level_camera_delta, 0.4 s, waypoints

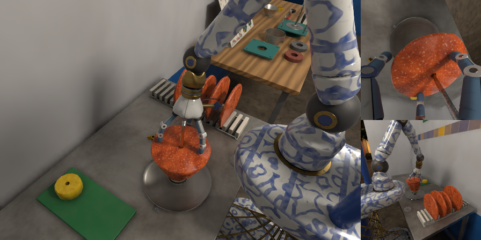R 49 566 482, -7 96 -26, -27 -27 -92, 132, tips 0 -74 147, 64 36 147, -65 36 146. Base. Camera 767, 5 71 70, 100 -7 0

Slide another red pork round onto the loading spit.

R500509499501500500486t500500500i496498501m504499502 B500500500
